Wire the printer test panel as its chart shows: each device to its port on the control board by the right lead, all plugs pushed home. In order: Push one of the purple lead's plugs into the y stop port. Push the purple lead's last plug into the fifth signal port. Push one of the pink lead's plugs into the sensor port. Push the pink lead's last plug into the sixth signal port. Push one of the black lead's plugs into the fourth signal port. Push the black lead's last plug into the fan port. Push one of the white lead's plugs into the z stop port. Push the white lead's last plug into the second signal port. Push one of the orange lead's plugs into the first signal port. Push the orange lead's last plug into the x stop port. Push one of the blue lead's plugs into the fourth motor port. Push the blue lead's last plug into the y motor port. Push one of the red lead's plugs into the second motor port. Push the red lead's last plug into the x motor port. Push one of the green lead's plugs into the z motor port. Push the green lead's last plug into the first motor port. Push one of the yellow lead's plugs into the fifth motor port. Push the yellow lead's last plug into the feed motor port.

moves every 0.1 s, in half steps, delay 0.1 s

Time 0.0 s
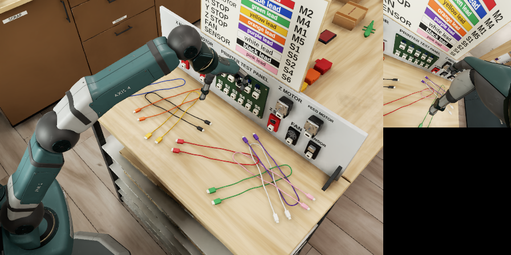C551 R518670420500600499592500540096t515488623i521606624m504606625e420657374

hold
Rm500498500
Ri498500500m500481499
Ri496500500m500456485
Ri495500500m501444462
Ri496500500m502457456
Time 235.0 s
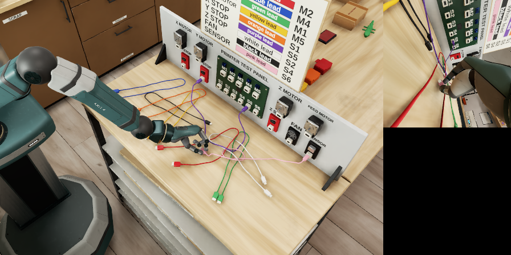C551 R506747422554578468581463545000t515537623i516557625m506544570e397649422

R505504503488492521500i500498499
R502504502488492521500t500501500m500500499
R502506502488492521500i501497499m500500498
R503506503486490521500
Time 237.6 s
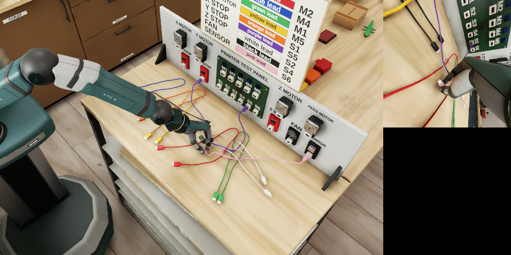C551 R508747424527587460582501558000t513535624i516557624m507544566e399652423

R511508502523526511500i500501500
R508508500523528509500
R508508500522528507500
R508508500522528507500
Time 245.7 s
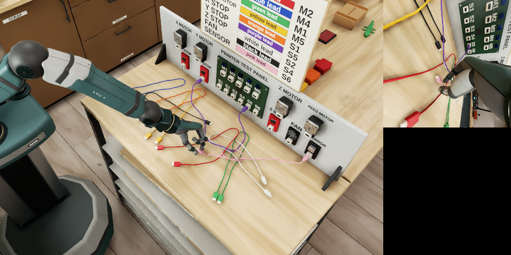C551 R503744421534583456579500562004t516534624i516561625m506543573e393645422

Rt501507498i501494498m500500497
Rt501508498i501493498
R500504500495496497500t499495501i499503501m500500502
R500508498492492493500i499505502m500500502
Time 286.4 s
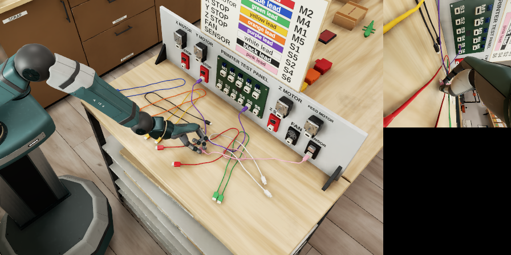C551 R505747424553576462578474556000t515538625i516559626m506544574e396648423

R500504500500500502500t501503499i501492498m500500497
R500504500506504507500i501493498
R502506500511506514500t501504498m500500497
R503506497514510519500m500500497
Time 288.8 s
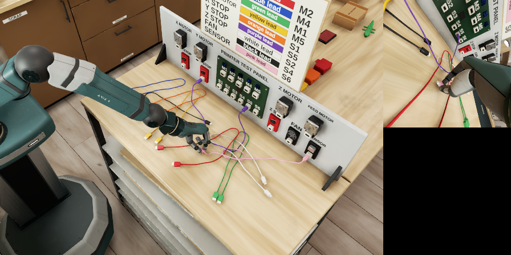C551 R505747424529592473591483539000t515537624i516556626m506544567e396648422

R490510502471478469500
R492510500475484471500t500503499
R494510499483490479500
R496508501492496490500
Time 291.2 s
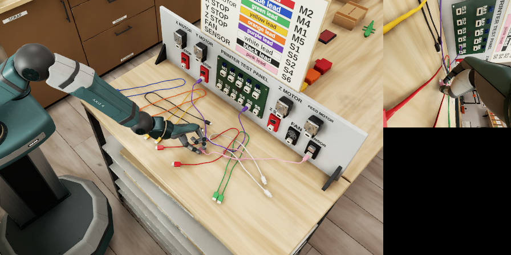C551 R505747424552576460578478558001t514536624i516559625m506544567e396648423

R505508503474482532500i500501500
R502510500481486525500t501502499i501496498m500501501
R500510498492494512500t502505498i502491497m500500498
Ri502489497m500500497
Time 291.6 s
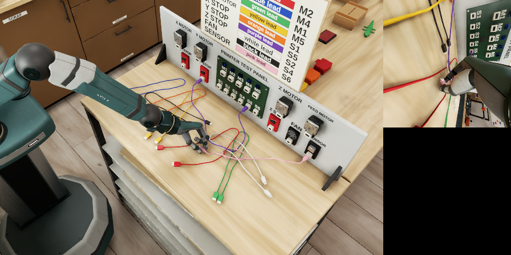C551 R505748425543577454574499568000t514538625i516561626m506544574e396648424

Rt501506498i502489497m500500497
Rt501508497i502489496m500500497
Rt501509497i502489496m500500497
Ri502488496m500500497
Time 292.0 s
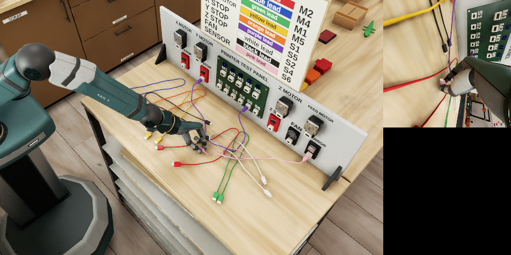C551 R505748425543577454574500568000t515538624i516558626m506544570e396648424

R500504498t501509497m500500497
hold
Rm500500497
Rt501513496i502486495m500500497
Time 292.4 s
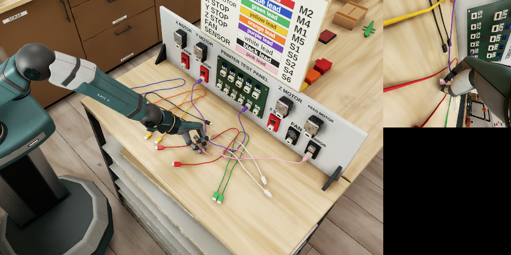C551 R505748425543577454574500568000t515538624i516558625m507544567e396648424

R500504498498500502500t502515495i503484494m500501498
R500502498499498504500t502512496i502487496
R502502498497498505500t501504499i501496499m500500501
R500502500497498505500t500499500i499501500
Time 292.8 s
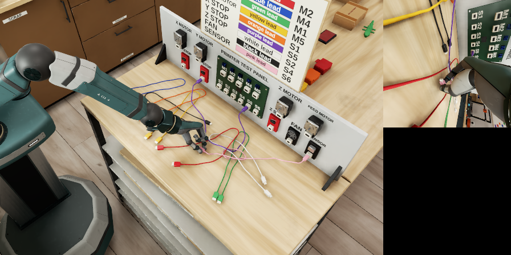C551 R505748425542578453573502568000t514538624i516558626m507545565e396648424

Rt500497500i499503500
Ri500503500
Rt501499500
Ri500502500
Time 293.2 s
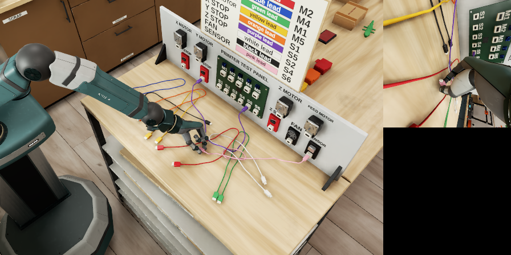C551 R505748425541578453572503569002t514535624i516559625m507544566e396648424

R500502498i500502500
Rt500498500i499504500
Ri500505500
R500502498t500496500i499506501m500500501
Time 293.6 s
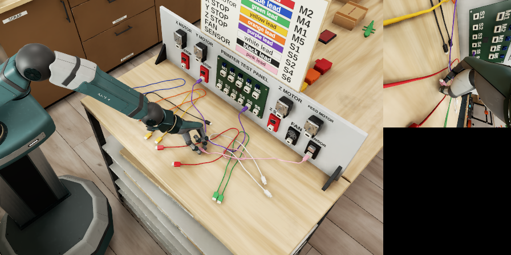C551 R505748424541578453572503569004t515534624i516561625m507544566e396648424

R497500497i499506501m500499503
Rt500497500i499506501m500498504
Rm500498504
R500502498t501499500m500499503
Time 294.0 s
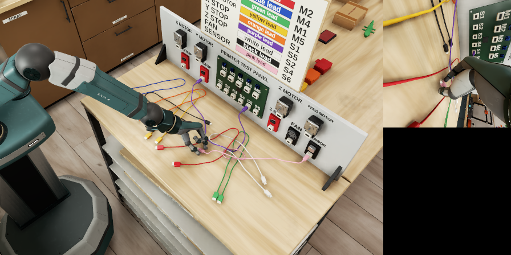C551 R505748424541578453573503569009t514531624i515566626m507543569e396648424

Rm500500502
Ri500501500m500500502
Rm500501502
Ri500499500
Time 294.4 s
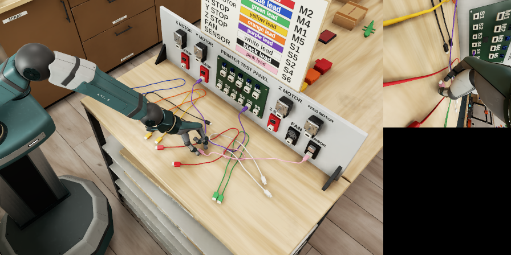C551 R505748424541578453573503569010t515530624i515567625m507542572e396648424

hold
Ri500498500m499501501
hold
Ri501498500
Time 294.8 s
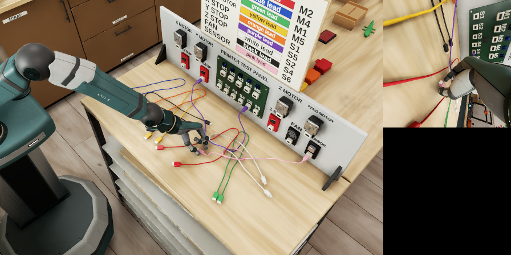C551 R505748424541578453573503569010t515530624i515567626m506543573e396648424

Ri501497500
hold
hold
Ri501496499
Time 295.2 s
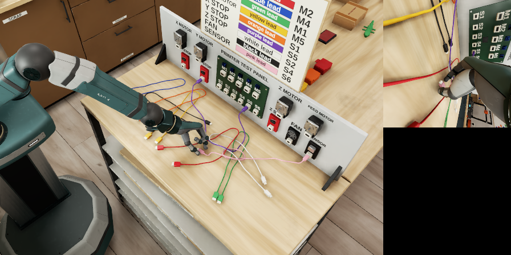C551 R505748424541578453573503569010t515530624i515566626m506543574e396648424

Ri500496499
R500502498t500501500i500496499
Rt500507498i501491498m500500499
R499500496t501515495i502484495m500500497
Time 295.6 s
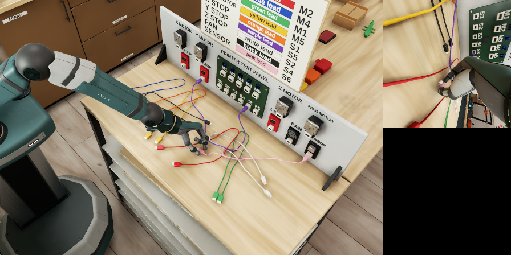C551 R505748424541578453573503569009t515530624i515564625m506543574e396648424

R499500494t502525490i504476490
Rt503527489i505475488m500500497
R501500496t502518494i503482493m500500497
R501500496500500500500t501510497i502489496m500500497
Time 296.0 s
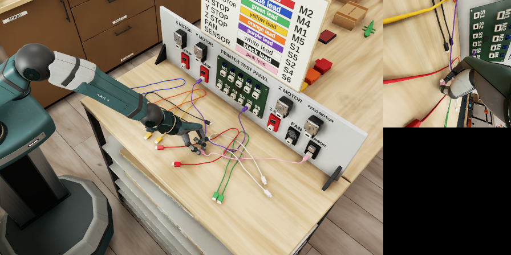C551 R505748423541578452573504569000t515537622i516558624m506543571e396648423

Rt502509497i502490497m500500497
Rt501507498i501493498m500500497
Rt501505498i501495498m500500497
Rt501504499m500500497
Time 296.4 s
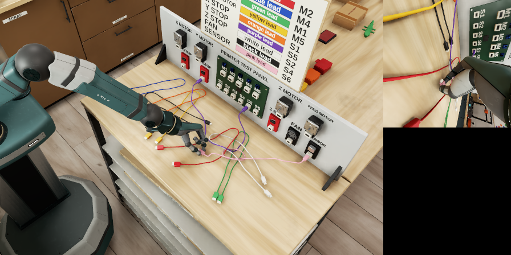C551 R505748423541578452573504568000t515536623i516558624m506544567e396648423

Rt501502499i501497499m500500497
Ri500497499m500501498
Rt500504499i500496499m500501498
Rt500503499i500497499
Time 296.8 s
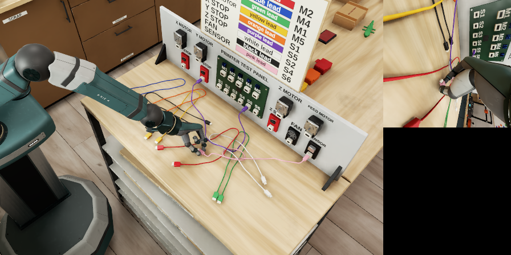C551 R505748423541578452573504568002t516535623i516559624m506544564e396648423

Rt500503500
R500502500502502498500t501502500i500498500m500500501
R500502500503502497500i500499500m500500502
Rm500500503
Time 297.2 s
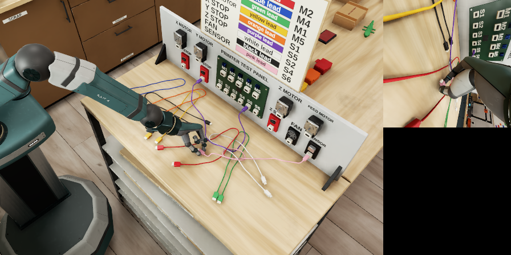C551 R505748423541578453573502568003t515534624i516559624m506545563e396648423

Rt501503499i501497499
R500502500500500500500t501504499
Ri501496499
Rt501505499m500500499
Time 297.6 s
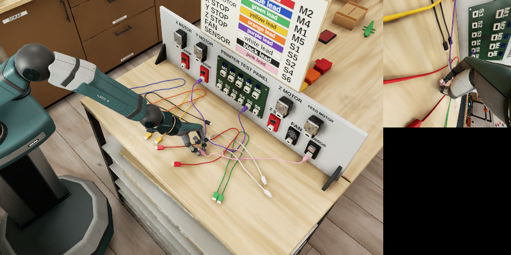C551 R505748423542578453574502568002t515535624i516559624m506545565e396648423

hold
R500502500502502502500t501504499i500496499
R502502500509508504500
R504500499517516511500t501503499
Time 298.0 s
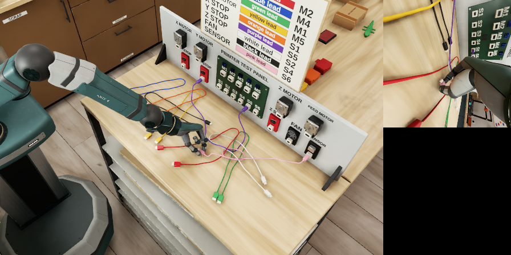C551 R505748423541579453574501567002t515535624i516559625m506544565e396648423

R508500498524524515500i500497499
R510500498529530518500t501502500i500498500m500500501
R508500498531532518500i500499500m500500502
R508500498530534516500
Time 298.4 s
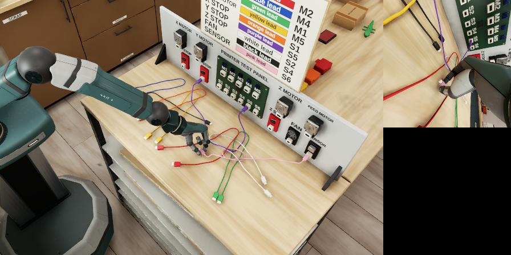C551 R506748423523590463585500553003t515534624i516558625m506544565e397650423

R507502496530536514500t502505499i500498500
R507502496529536512500
R507502494528538508500
R507504494528540506500t502505499i500497499
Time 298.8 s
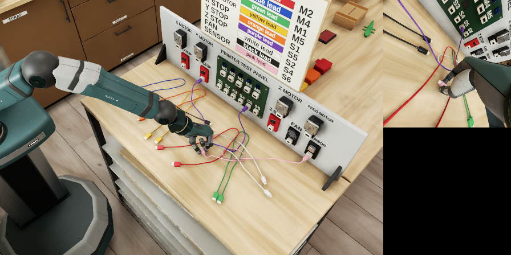C551 R506748423507598479596500529002t515534624i516558625m506544566e399653422

R505504493529540504500
R505504493529540502500
R503504493529540500500
R503504493528540498500
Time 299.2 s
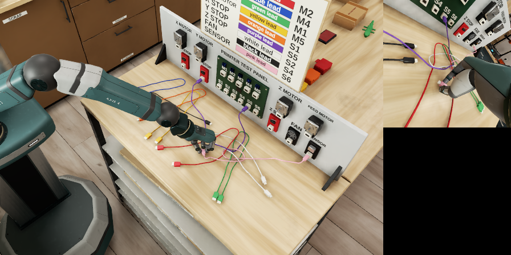C551 R507748423500600499600500501002t515535624i516558625m506544566e400654420

R501504494528538496500
R501506494527538494500
R501506494529538492500
R499506494528538490500
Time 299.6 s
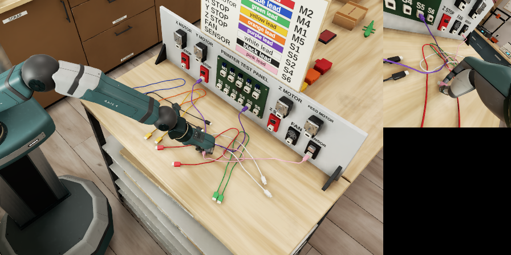C551 R507748422506598518596499473002t514535624i516559625m506544566e400653419

R499506494530536487500
R499508494530536485500
R499508494529534483500
R499510494529532481500
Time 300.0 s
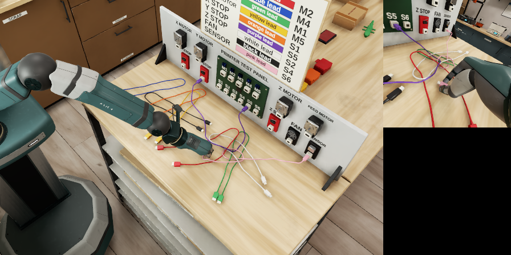C551 R508748422521591535586500449001t515536624i516559625m506544566e398651418

R497510495530530477500
R496510493529528475500
R496510493529526473500
R496512493529524471500
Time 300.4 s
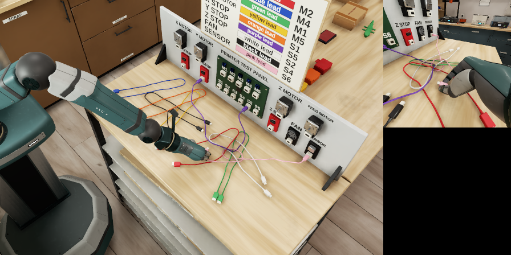C551 R508748421543577547573500432002t516535624i516559625m506544566e397650417

R497512495530520467500
R499512494528518467500
R499512494528516467500
R499512494524512470500
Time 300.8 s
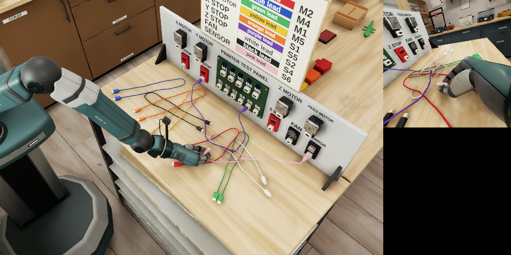C551 R509749421565554553563500422002t517535624i516558625m506544566e400654417

R499510496516508478500
R499508496508504488500
hold
R500506498
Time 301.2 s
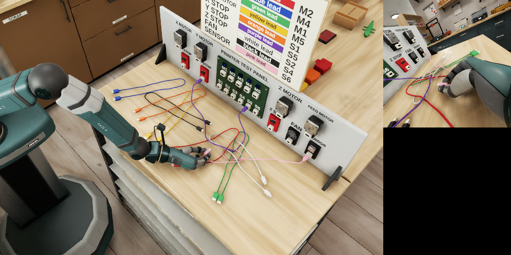C551 R509749420574539554559499420002t517535624i516558625m506544566e402659417

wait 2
Rt499506498i501495499
R500502500t499510497i501491497m500500499
R500486500t500512497i502490497m500500498
R502466502t500512496m500501498
R512438510502498500500t500510497i501492497m500501498
